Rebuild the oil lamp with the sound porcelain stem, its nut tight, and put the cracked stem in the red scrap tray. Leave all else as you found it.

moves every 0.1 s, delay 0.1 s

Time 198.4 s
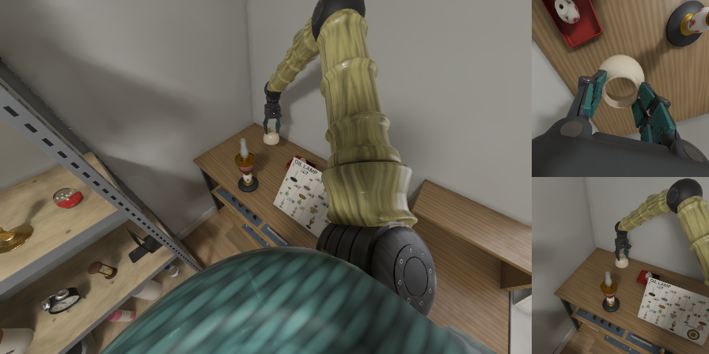C550 R507645470500600501402500482054e543509383 E461550

R483454474e497461477
R482456472e497463476
R479457470e496464476
R478459468
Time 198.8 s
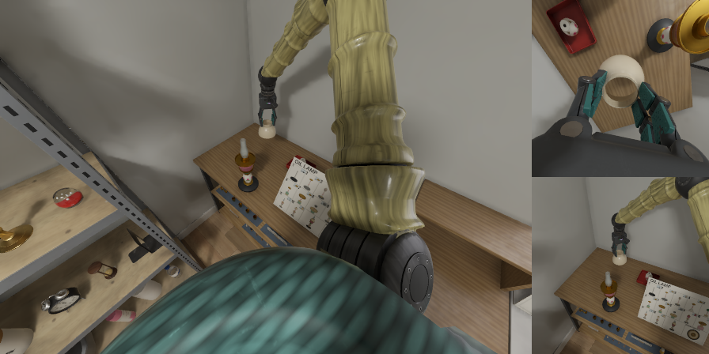C550 R500626459500600501402500482054e542492373 E461550

R477461467
R477464465
R476468464
R475471462
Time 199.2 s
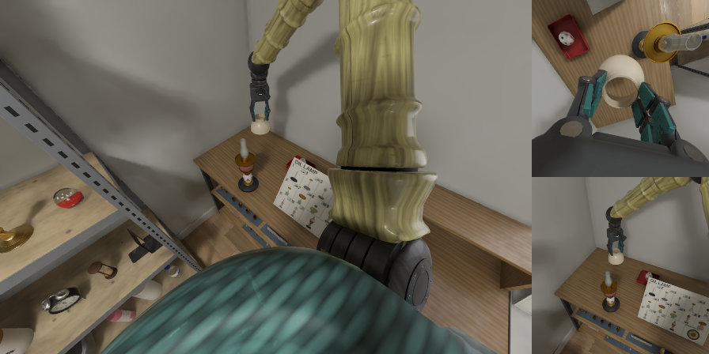C550 R491611445500600501402500482054e539478361 E461550

R473476460
R472482458e490480476
R474495460
R477507466
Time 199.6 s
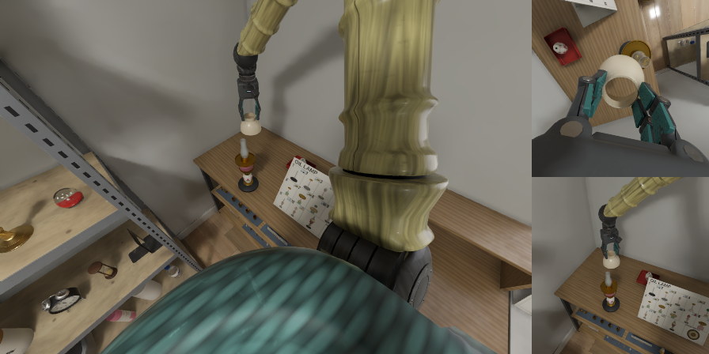C550 R480602428500600501402500482054e534469350 E461550

R483523476
R489535486
R495541494
R499542498
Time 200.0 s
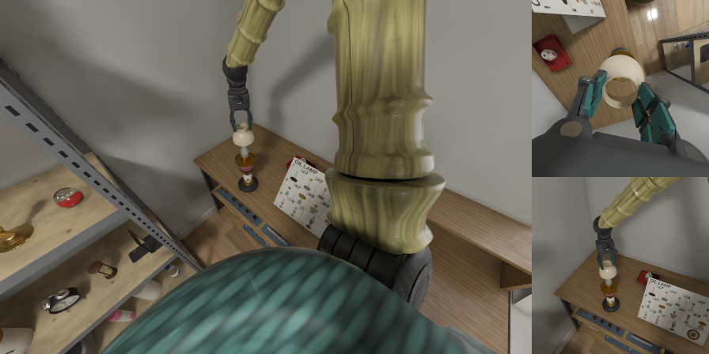C550 R474613419500600500402500482054e526472352 E461550

R501543499
R500542499e489522521
R500535500
R500527500
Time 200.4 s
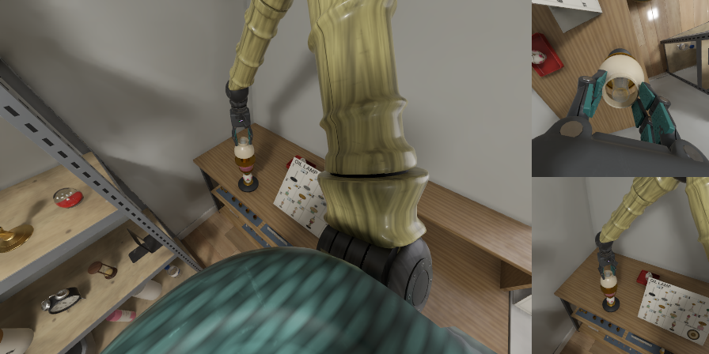C550 R474632418500600500402500482054e520481361 E461550

R500517499
R500509499
R500503499
hold
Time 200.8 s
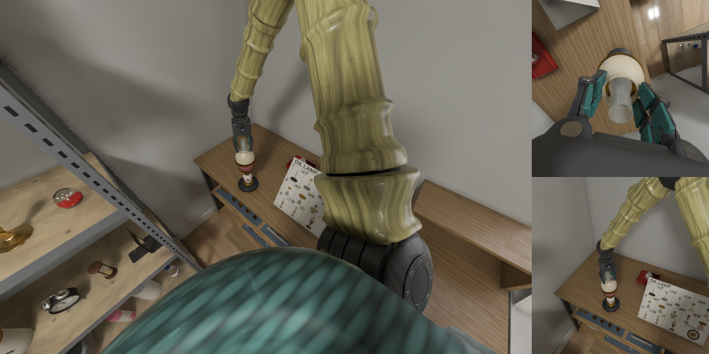C550 R474639418500600500402500482054e518484363 E461550

hold
R500500500
R500501500
R500502500
R499503500
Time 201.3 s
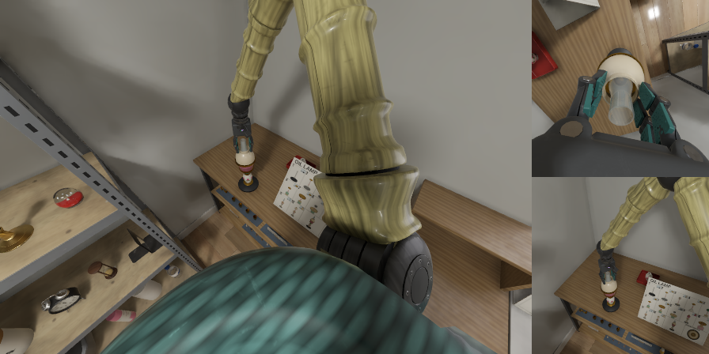C550 R474640419500600500402500482054e518485364 E461550

R499504500
R500504500
R500503499
R500502499
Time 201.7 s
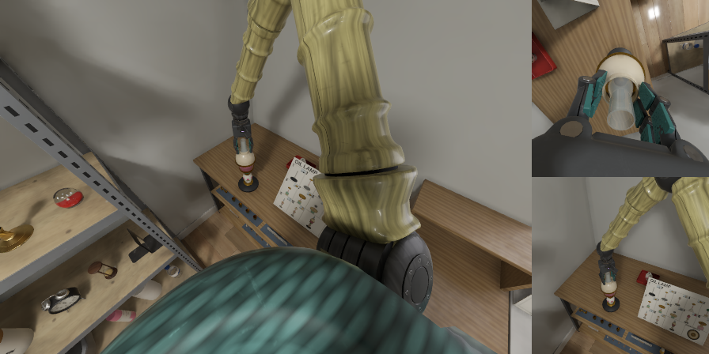C550 R474642419500600500402500482054e517486364 E461550

hold
hold
R500501500500500500522
hold
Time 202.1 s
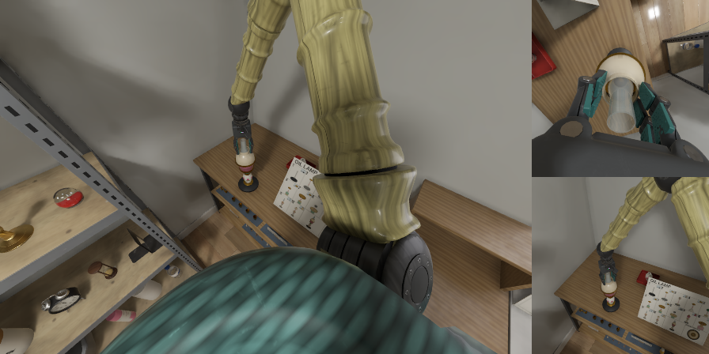C550 R474642419500600500402500482054e517486365 E461550

hold
hold
hold
hold
R500494499
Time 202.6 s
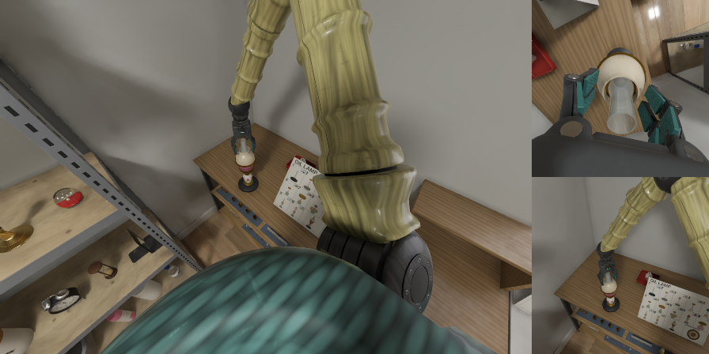C550 R474642419500600500402500482076e517486365 E461550

R500486499
R499474499
R499462499
R500456498500500500536
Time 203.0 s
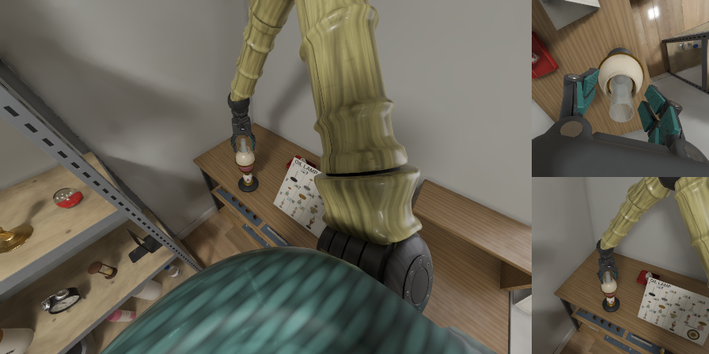C550 R474632419500600500402500482076e520480360 E461550

R500455498e517478480
R501458492e517478479
R503461483
R504467475
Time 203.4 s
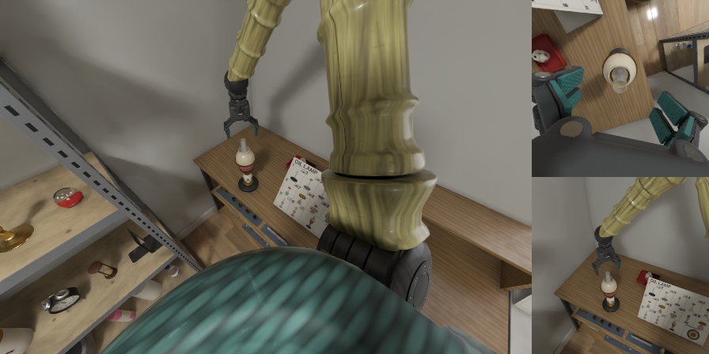C550 R475614415500600501402500482112e528469349 E461550

R504474472
R503482475
R502490482
R501495490
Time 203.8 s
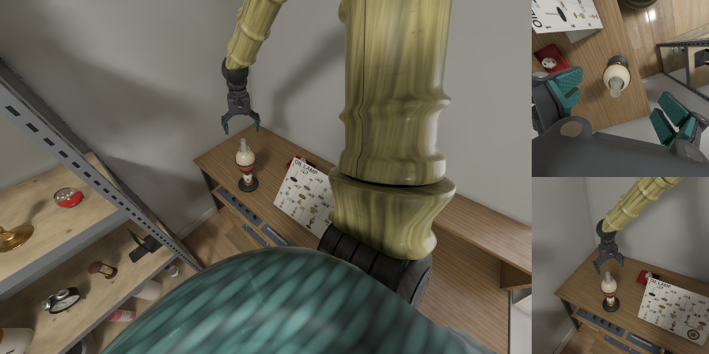C550 R477605405500600501402500482112e531462340 E461550

hold
hold
R500500499
hold
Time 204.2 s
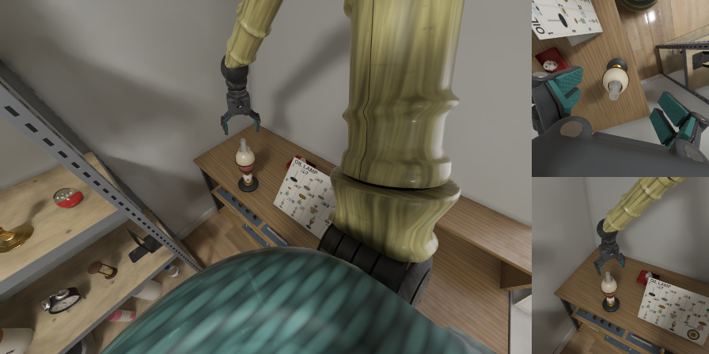C550 R477605404500600500402500482112e531461339 E461550

hold
hold
hold
hold
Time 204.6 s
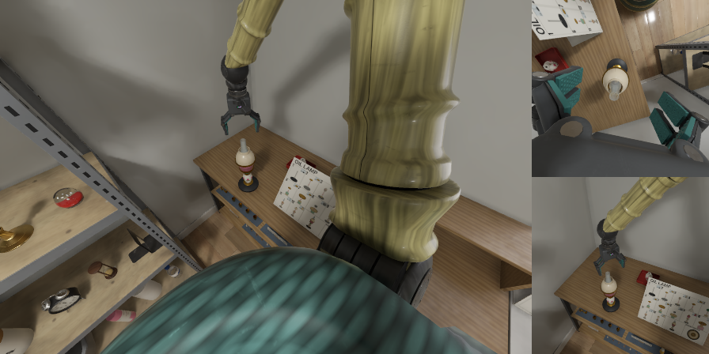C550 R477605404500600500402500482112e531461339 E461550

hold
hold
hold
hold
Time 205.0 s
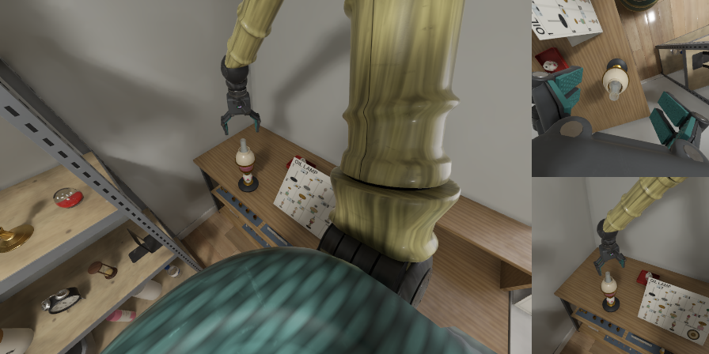C550 R477605404500600500402500482112e531461339 E461550

done
